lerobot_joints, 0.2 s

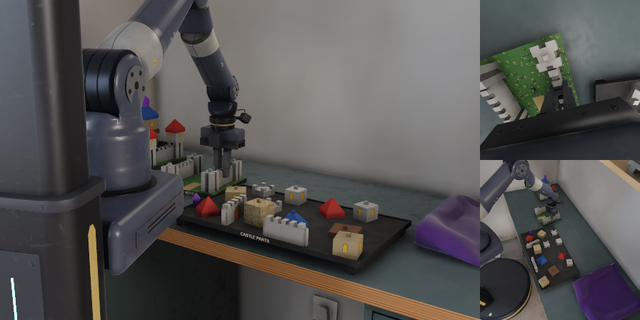R joints 6 67 64 0 49 9, 618 -52 782, 1 1 -100, -26 -97 -1, 13. Torso joints 527. Base. Camera -829 -439 1202, 94 22 -25, 23 -97 1
{"j1.pos": 5.5, "j2.pos": 67.4, "j3.pos": 63.6, "j4.pos": 0.5, "j5.pos": 48.6, "j6.pos": 9.0, "grip.pos": 12, "t1.pos": 526.7, "forward.pos": 0.0, "left.pos": 0.0, "turn_left.pos": 0.0}

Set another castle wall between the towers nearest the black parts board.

{"j1.pos": 5.5, "j2.pos": 67.5, "j3.pos": 63.6, "j4.pos": 0.4, "j5.pos": 48.6, "j6.pos": 9.0, "grip.pos": 25, "t1.pos": 526.6, "forward.pos": -0.1, "left.pos": 0.0, "turn_left.pos": 0.0}
